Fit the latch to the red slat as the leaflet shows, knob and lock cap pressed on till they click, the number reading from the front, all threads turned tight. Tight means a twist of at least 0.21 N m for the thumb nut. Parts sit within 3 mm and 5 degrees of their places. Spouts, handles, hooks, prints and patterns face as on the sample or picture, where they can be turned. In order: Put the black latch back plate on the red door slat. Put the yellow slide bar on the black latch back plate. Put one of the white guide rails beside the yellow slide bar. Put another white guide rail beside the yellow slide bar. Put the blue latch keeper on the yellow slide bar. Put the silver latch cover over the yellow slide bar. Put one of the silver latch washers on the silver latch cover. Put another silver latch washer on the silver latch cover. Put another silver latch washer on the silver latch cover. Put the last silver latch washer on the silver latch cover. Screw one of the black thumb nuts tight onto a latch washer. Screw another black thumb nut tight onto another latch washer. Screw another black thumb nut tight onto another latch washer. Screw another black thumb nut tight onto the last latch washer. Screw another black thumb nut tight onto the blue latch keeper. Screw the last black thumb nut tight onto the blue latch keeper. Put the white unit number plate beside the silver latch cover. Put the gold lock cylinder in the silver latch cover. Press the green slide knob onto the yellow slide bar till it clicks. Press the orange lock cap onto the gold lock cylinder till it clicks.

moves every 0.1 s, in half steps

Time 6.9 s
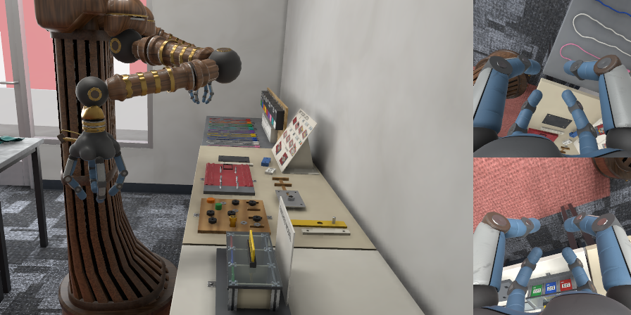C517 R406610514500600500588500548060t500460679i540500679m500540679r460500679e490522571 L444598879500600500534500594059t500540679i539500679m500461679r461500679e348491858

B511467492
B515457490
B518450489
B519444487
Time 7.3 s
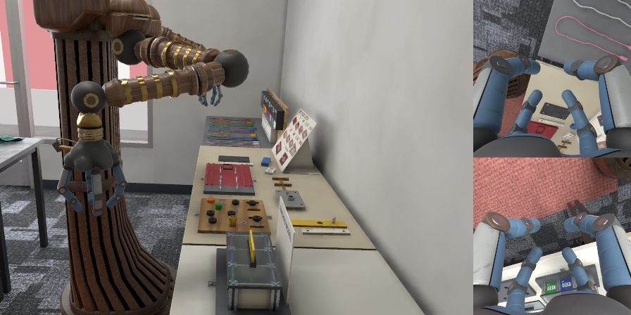C517 R411611493500600500589500545060t500460679i540500679m500540679r460500679e495522551 L461598856500600500537500593059t500540679i539500679m500461679r461500679e362491842

B520441486
B521440486
B520441486
B519444487
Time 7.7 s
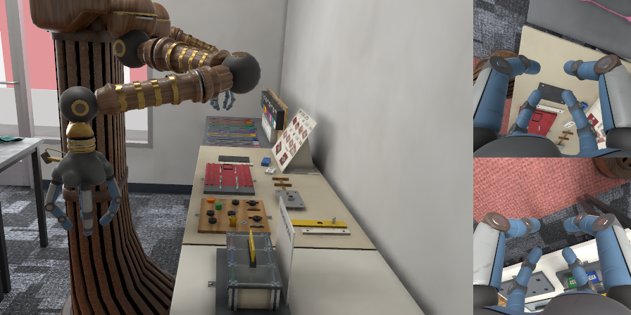C517 R415611469500600500591500542060t500460679i540500679m500540679r460500679e502522521 L478598831500600500541500591059t500540679i539500679m500461679r461500679e381491817

B518449488
B516456490
B512465491
B508475494
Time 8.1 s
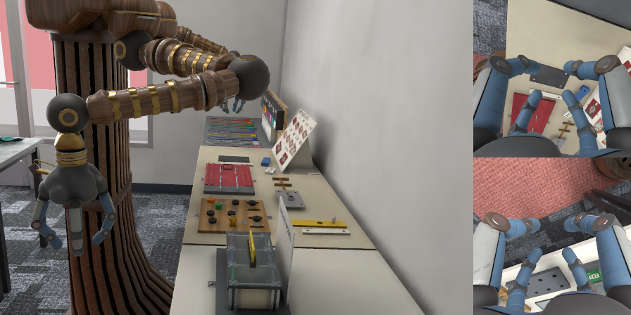C517 R418611447500600501592500539060t500460679i540500679m500540679r460500679e506522498 L494597806500600500544500590059t500540679i539500679m500461679r461500679e395491798

B505486497
hold
hold
hold
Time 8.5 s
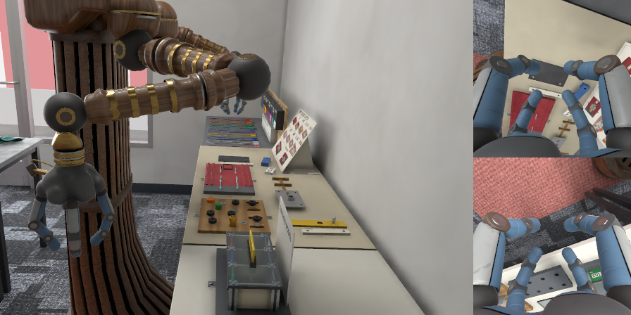C517 R418610446500600500592500538060t500460679i540500679m500540679r460500679e507522494 L494598805500600500544500590059t500540679i539500679m500461679r461500679e397492795

hold
hold
hold
hold
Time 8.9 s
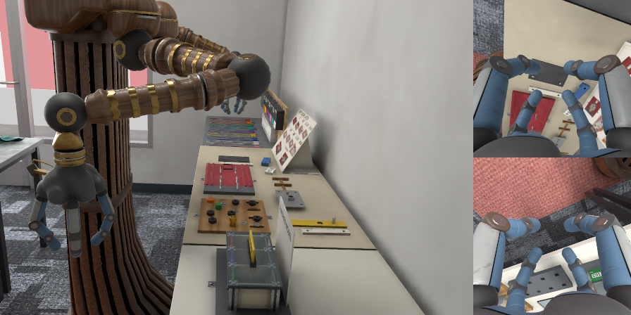C517 R418611446500600500592500538060t500460679i540500679m500540679r460500679e507522494 L495598805500600500544500590059t500540679i539500679m500461679r461500679e397491795

hold
hold
E501500
E516501
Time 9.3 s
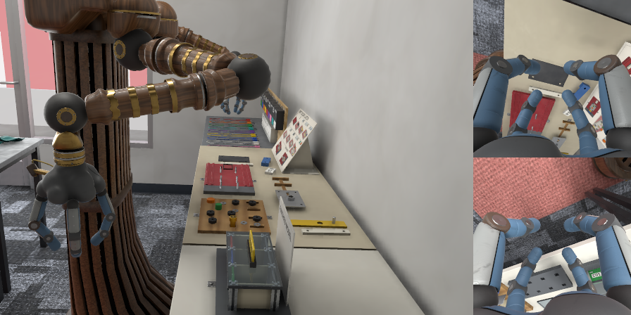C517 R418610446500600500592500538060t500460679i540500679m500540679r460500679e507522494 L495598805500600500544500590059t500540679i539500679m500461679r461500679e397491795

E544502
E575504
E595505
E595504
